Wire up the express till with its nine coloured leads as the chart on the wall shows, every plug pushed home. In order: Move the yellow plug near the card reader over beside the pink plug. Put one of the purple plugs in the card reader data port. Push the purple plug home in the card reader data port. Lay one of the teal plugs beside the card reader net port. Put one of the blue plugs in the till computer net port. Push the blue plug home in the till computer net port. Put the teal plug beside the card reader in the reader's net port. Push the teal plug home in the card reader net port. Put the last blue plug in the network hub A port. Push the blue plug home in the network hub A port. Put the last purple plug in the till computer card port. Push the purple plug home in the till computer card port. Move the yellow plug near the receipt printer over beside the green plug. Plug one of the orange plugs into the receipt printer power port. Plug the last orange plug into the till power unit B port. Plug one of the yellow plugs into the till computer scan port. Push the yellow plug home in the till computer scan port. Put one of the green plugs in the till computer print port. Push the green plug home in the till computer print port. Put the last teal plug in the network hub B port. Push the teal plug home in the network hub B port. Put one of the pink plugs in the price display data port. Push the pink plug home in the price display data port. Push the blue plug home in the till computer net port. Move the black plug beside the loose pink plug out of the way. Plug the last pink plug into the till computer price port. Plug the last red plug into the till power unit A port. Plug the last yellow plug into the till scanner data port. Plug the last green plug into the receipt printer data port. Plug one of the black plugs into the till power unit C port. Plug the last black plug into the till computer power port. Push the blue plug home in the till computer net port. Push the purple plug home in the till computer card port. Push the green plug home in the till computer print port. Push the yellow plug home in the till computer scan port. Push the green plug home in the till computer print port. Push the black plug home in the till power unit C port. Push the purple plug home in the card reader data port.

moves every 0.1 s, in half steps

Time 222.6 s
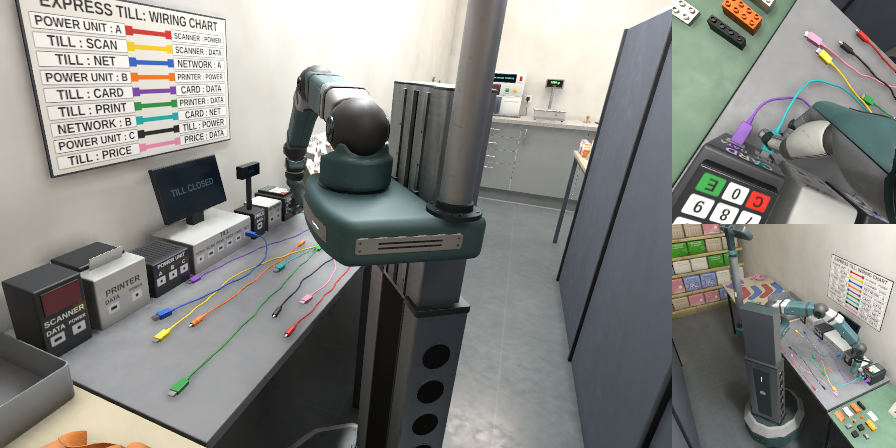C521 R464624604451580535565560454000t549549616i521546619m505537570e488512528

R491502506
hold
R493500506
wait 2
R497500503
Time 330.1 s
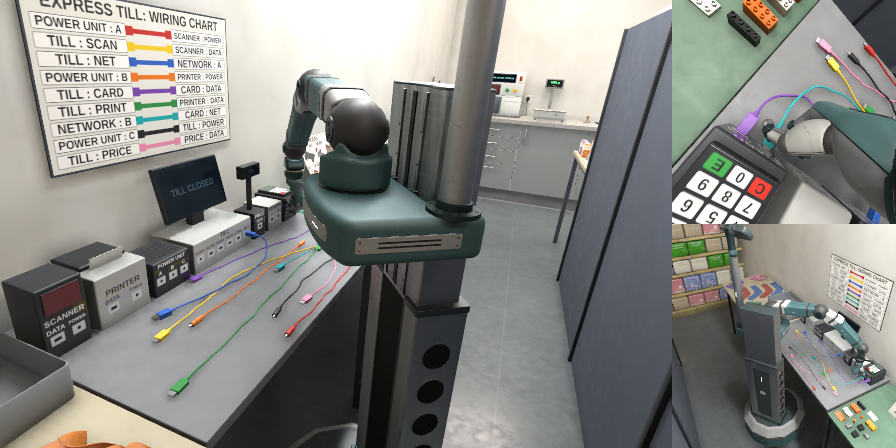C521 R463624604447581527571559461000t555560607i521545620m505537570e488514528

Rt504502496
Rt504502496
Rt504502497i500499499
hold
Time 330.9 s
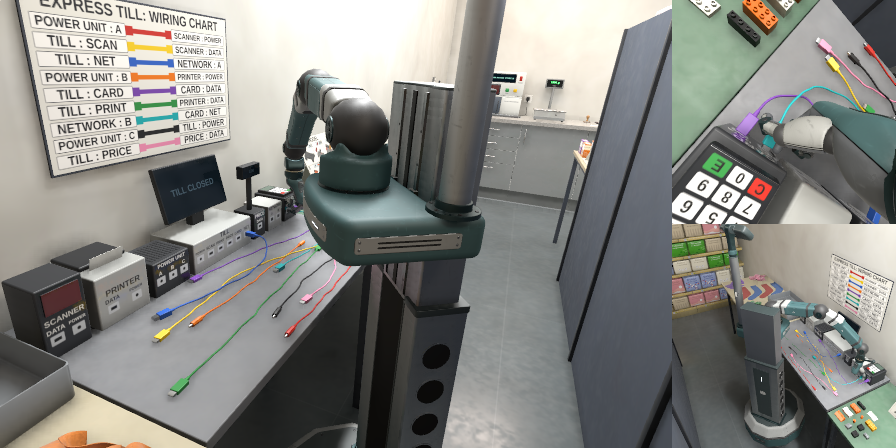C521 R463624604447581527571559461000t561562602i521545619m505537570e488513528

R516500490
R524502490502500501500
R529502491
R531502490502500501500
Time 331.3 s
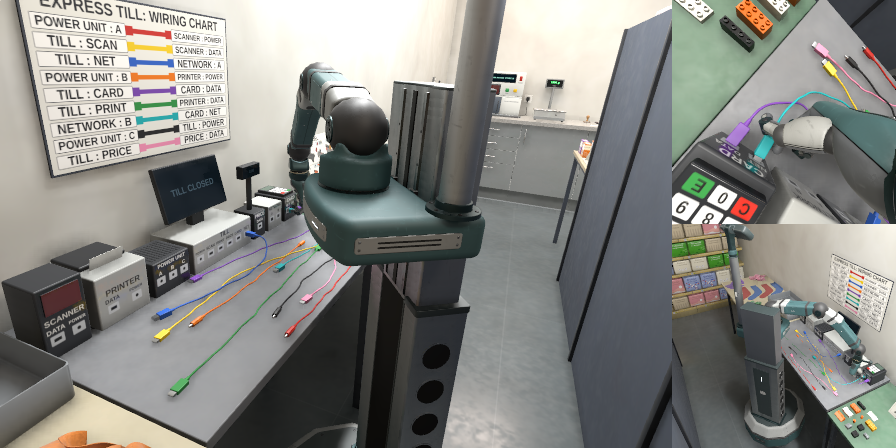C521 R467624602447580528571560462000t561562602i521544618m505537570e491509528

R528502495
R521500501
R511500503500500500500
R504500501
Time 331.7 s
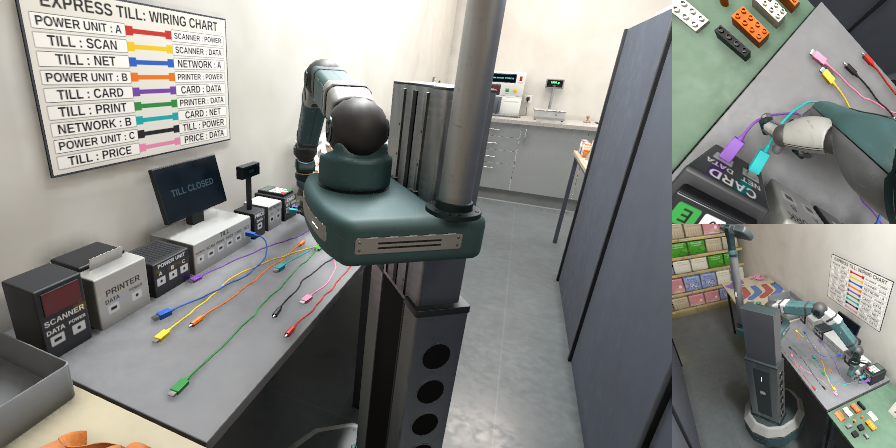C521 R472624601447580528570560463000t561562602i521544618m505537570e493508528

hold
hold
Rt497498504i499501501
Rt492492510
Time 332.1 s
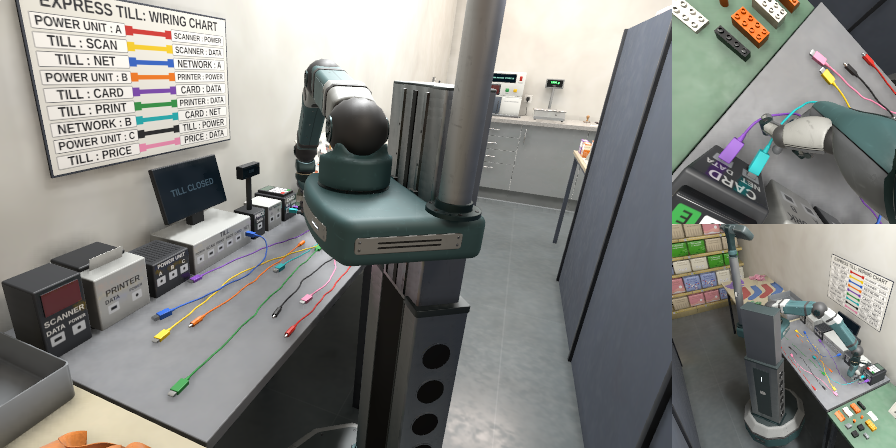C521 R472624601447580529570560463000t560561604i521544619m505537570e493508528

Rt492493509
hold
Rt498498502
hold
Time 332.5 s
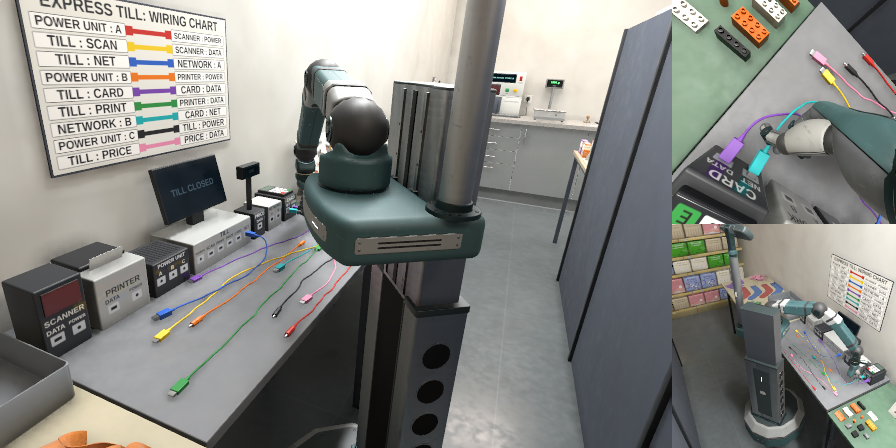C521 R472624601447580529570560463000t553555612i520545619m505537570e493508528

hold
hold
hold
R500500506
R499502511
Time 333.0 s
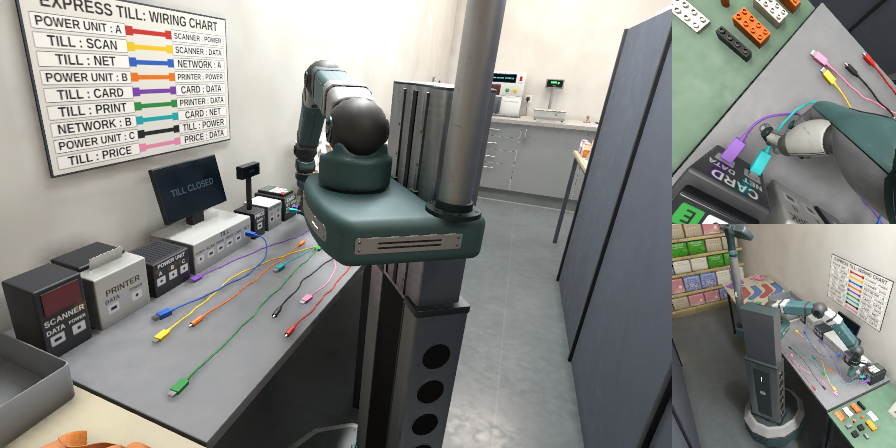C521 R472624602447580529570560463000t553555612i520545619m505537570e493508528

R496502509
R493500506
R492500500i501500500
R491500498
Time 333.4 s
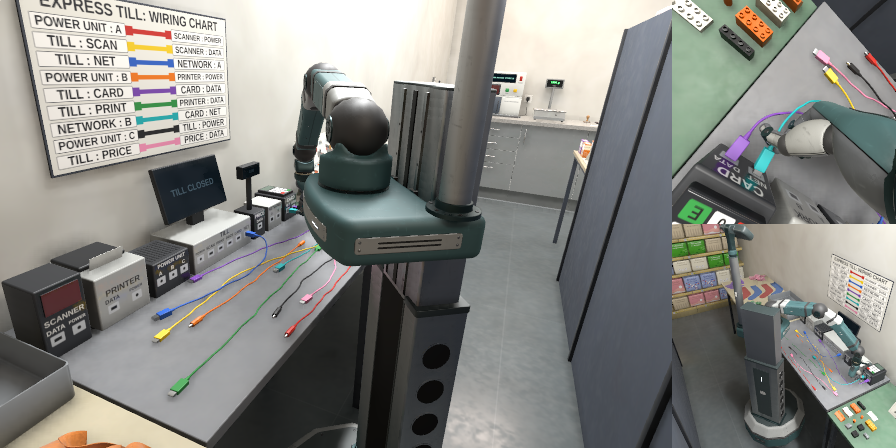C521 R471625603447580529570560462000t553555612i521546620m505537570e492510529

R489500499i501500500
R487500499i500498500
R486498501i499495498
R484498504i498492497
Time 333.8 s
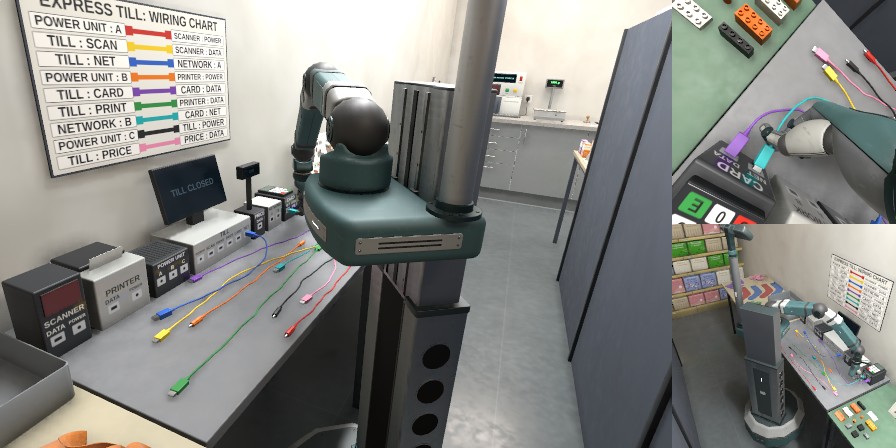C521 R470624603447580529570560462000t553555612i522550622m505537570e492510528

R483500506i498487494
R482500509i499483490
R482498511i500478486
R482496511i499476484
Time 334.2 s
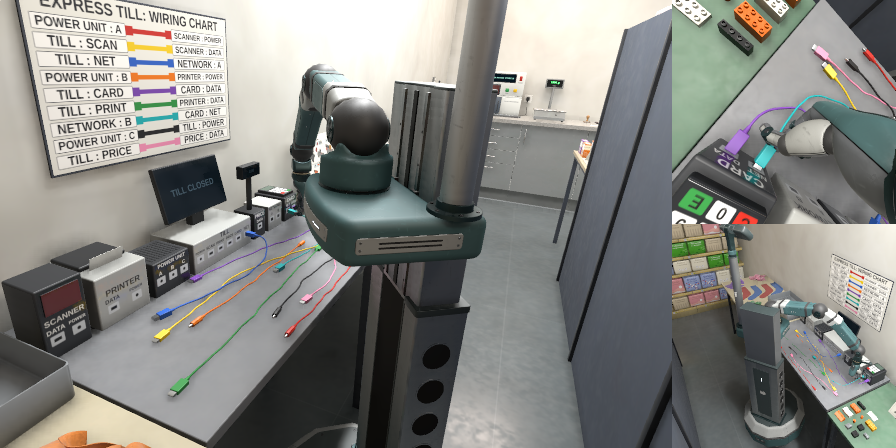C521 R469625602447580528570560461000t553555612i519550622m505537570e491511528

R483496513i498477484
Ri497477484
Ri495478484
Ri494479484
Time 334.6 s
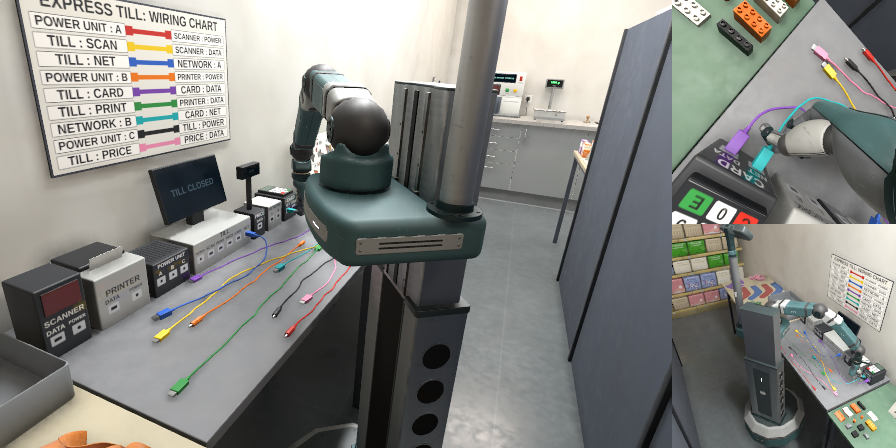C521 R469625602447580528570560461000t553555612i522545619m505537570e491511528

Ri495480485
R491498506i497480486
R500498500i498481487
R503496497i500483489
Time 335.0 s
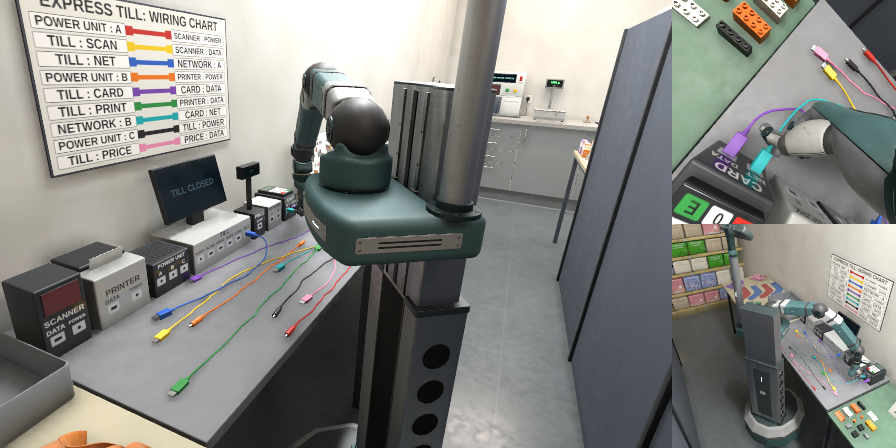C521 R470625602447580528570560462000t553555612i520537615m505537570e492510528

R505492495i501490494
R506478492i500503503
R512464489i499514509
R520454489i500514509
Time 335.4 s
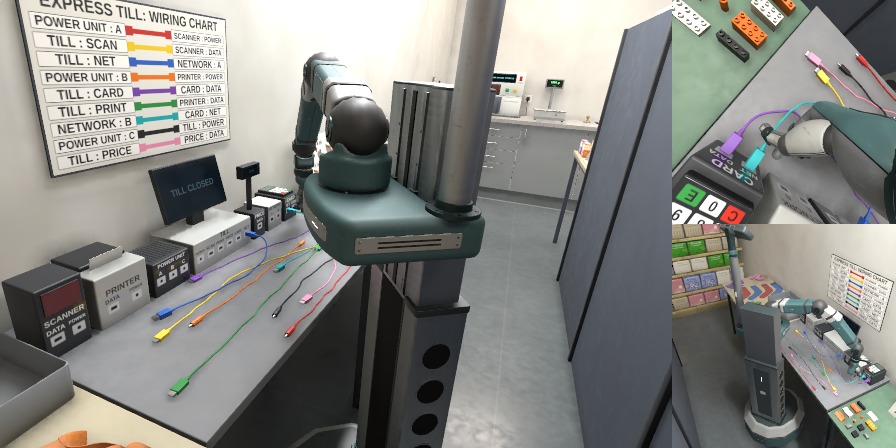C521 R471619600447580529570561463000t553555612i520538616m505537570e492504527

R526456487500498500500i500510505
R525468477500496500500
R520482464500494500500i500502501
R517492446500488500500
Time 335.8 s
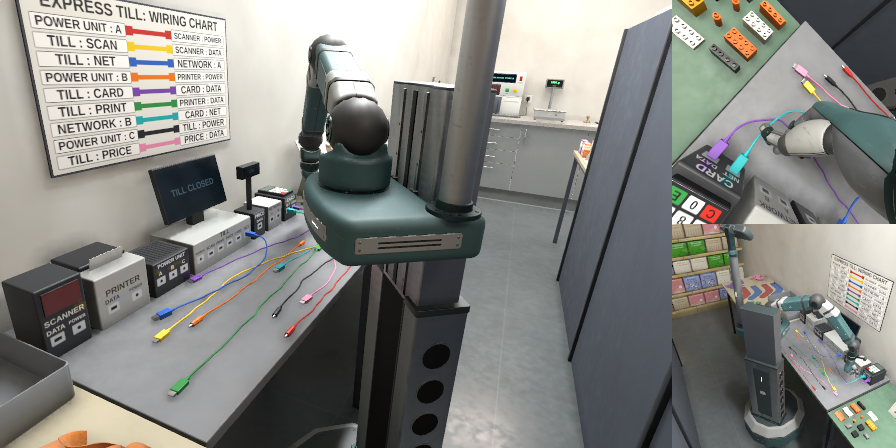C521 R476613594446579527572561466000t553555612i520545619m505537570e495494524

R512496431498484500500
R500500419498482500500
R486500413500480500500
R472500406500476500500
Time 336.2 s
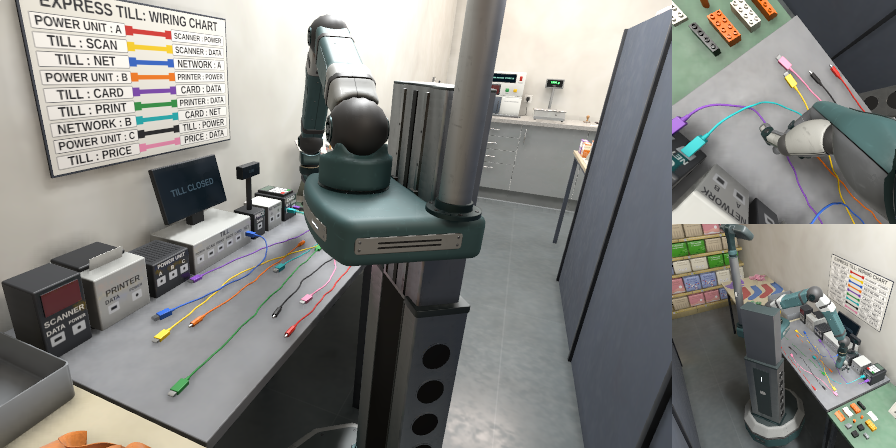C521 R475613576442579519576561476000t553555612i520545620m505537570e495484519

R463500402498474500500
R458502399498472499500
R458502397498472500500
R457500395500472500500
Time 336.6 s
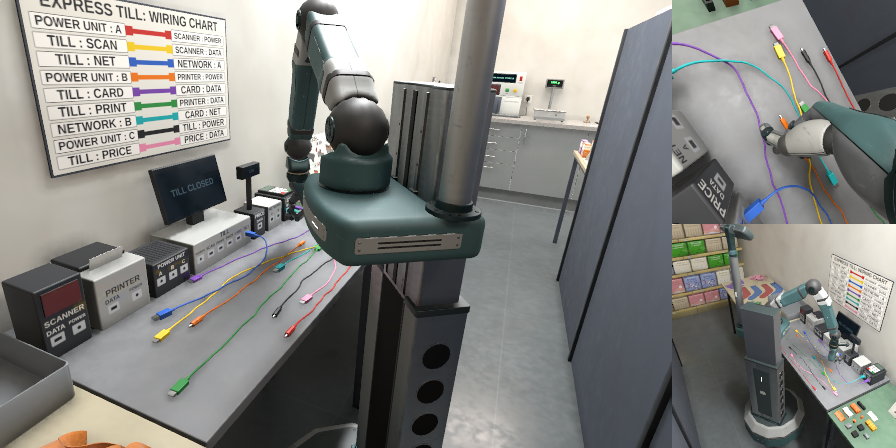C521 R466613554440580507579560492000t553555612i520545620m505537570e489476512

R455500396500472500500
R456500398498472500500
R456500398498472499500
R458500397500472500500
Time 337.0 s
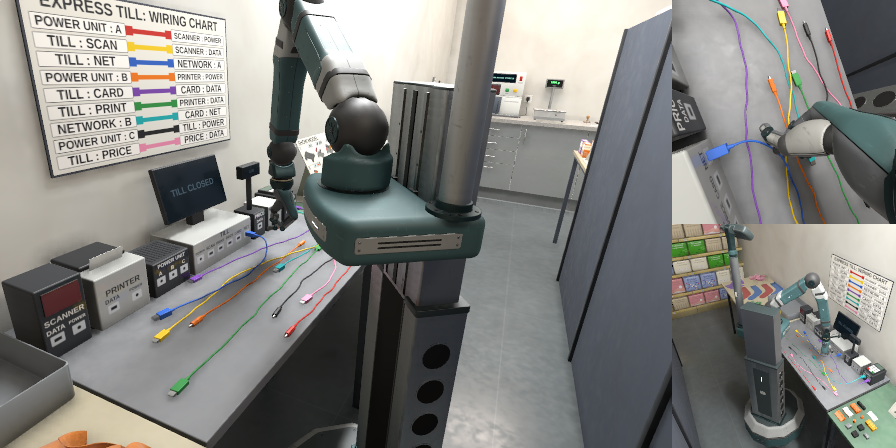C521 R457613534440580496580560506000t553555612i520545620m505537570e481471504

R458500397500472500500
R456500398500472500500
R455500396500472500500
R455500396500472498500
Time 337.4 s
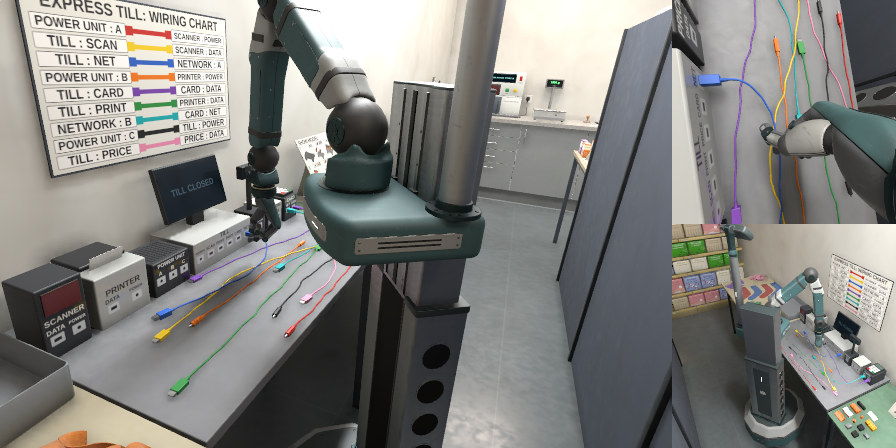C521 R447613508442580482576560525000t553555612i520545620m505537570e471468494

R456500398500472498500
R456502398500472500500
R456502398500472500500
R455500396500472500500
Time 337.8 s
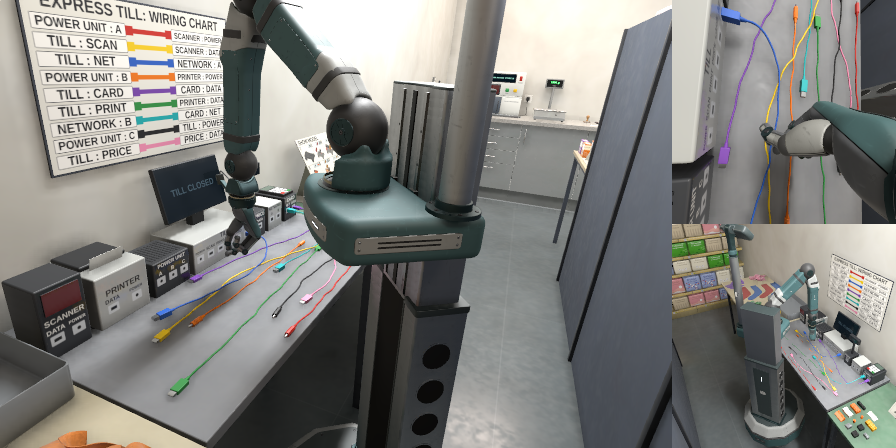C521 R437614485448580470569560540000t553555612i520545620m505537570e460468481

R455500396500474498500
R456504400500474498500
R459510403500474500500
R463518408500474500500
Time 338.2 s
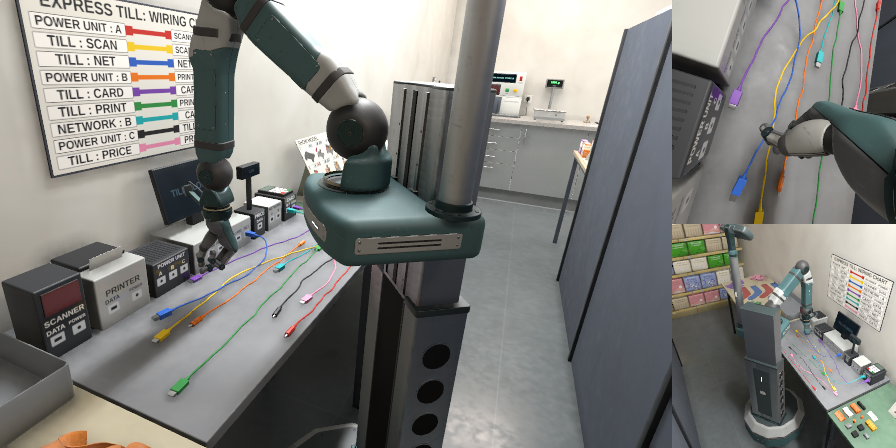C521 R429615463455580460560560552000t553555612i520545620m505537570e452468465

R467524416500478500500
R473524433500482500500
R480518453500488500500
R492510477500494500500
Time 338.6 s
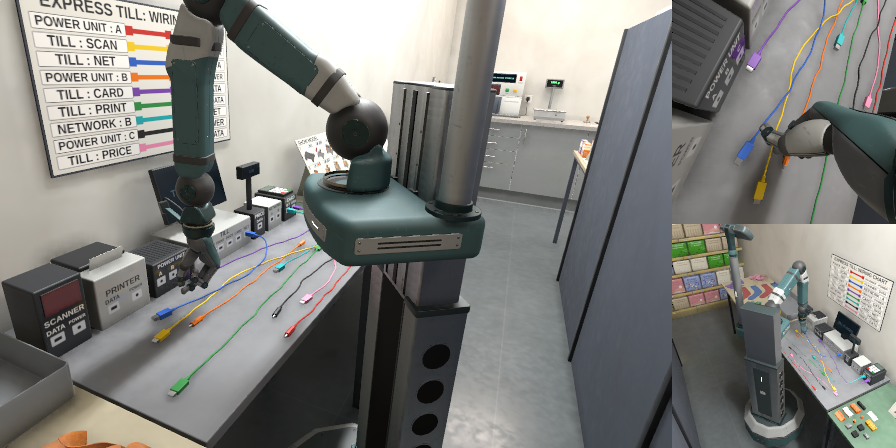C521 R424620450460580455554560559000t553555612i520545620m505537570e446473453

hold
hold
hold
R498500500
hold
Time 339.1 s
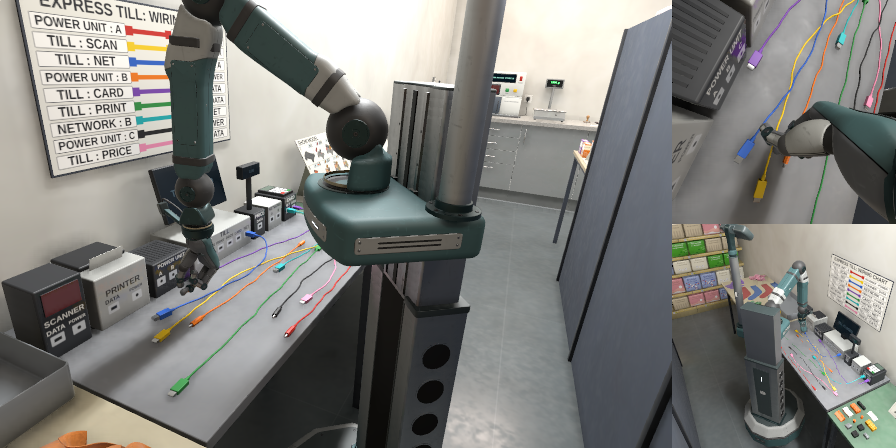C521 R424620450460580455554560559000t553555612i520545620m505537570e445473453

R493506496
R483518488500498502500
R473528482500496502500
R466532480500494500500
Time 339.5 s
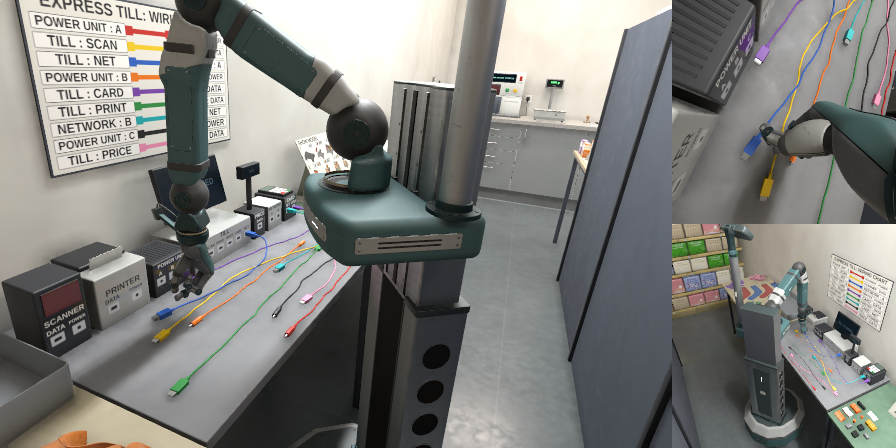C521 R420623448460580455553560560000t553555612i520545620m505537570e442477451

R470534481
R478534485500498500500
R487530491
R495524497
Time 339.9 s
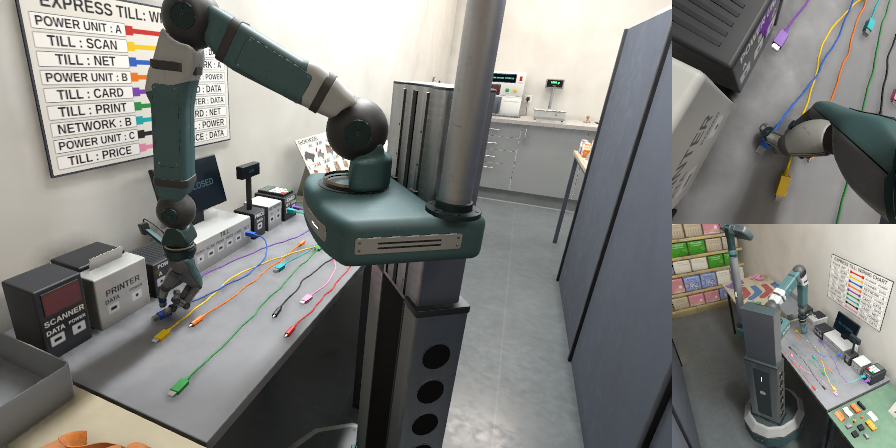C521 R415630445461580454551560561000t553555612i520545620m505537570e438484448

R500516500
R500508502
Rt500500499
Rt499500498
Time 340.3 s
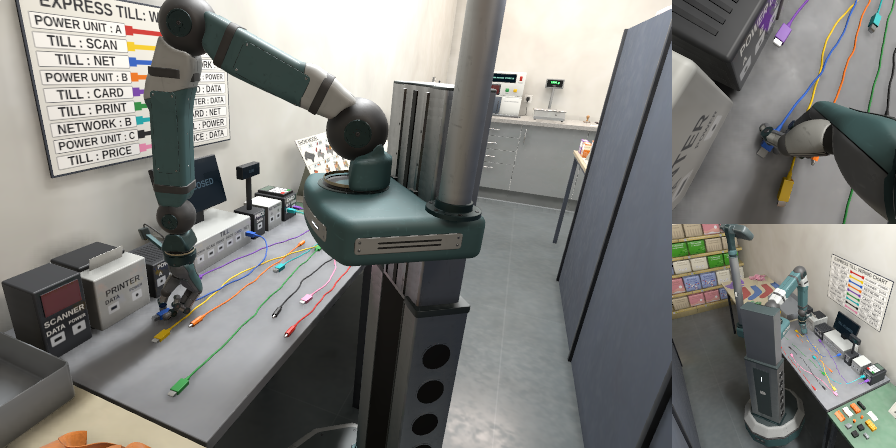C521 R415633445461580454551560561000t553555612i520545620m505537570e437486449

Rt500496499i501501500
R498500500t501494502
R497502503t501495502i501502500
R497502503t500499500
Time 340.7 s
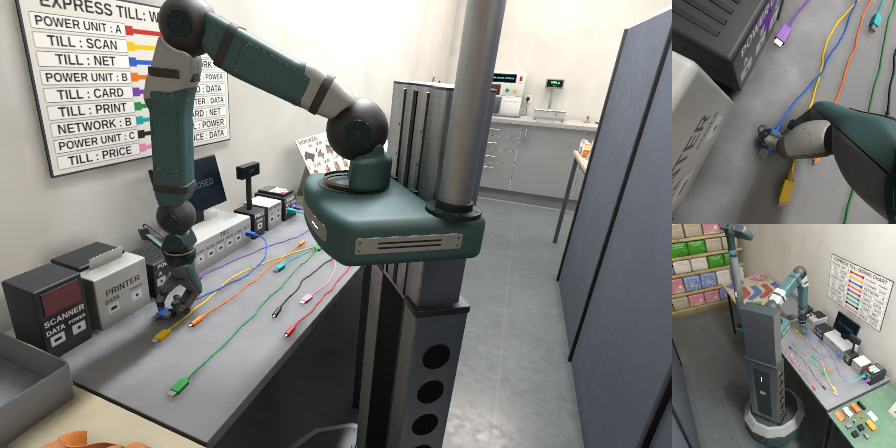C521 R415633445461580454551560561000t554550612i521546620m505537570e436486449

Rt499504499i499500500
Rt499506498
Rt499506498
Ri500499500
